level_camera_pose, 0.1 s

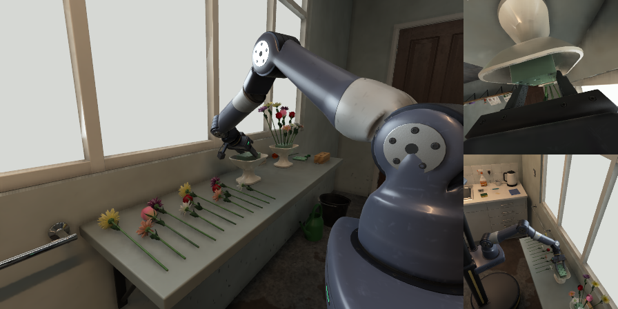R 75 198 957, 51 58 63, -79 2 62, 59. Base. Camera 324, 0 21 98, 100 0 0
R519549489551558563421502562059 B500500500

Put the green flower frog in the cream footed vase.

R519550489551558563421502561072
